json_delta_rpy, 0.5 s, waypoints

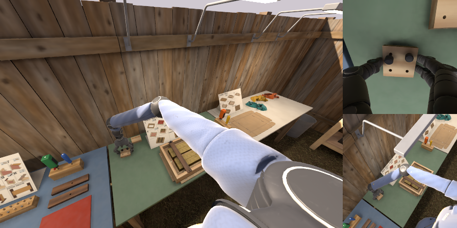R 888 31 27, 0 0 -100, -14 -99 0, 79, tips 0 -53 177, 15 49 178, -15 49 178. Base. Camera 137 -44 932, 71 -38 -60, -47 -88 0

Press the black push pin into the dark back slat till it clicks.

{"arm": {"position": {"x": 8.5, "y": 35.4, "z": 0.2}, "rotation": {"roll": 0.0, "pitch": 0.0, "yaw": -3.8}, "grip": 0.42, "thumb": {"thumb_x": 0.0, "thumb_y": 10.7, "thumb_z": -0.8}, "index": {"index_x": 0.0, "index_y": -8.7, "index_z": -0.8}, "middle": {"middle_x": 0.0, "middle_y": -8.7, "middle_z": -0.8}}}
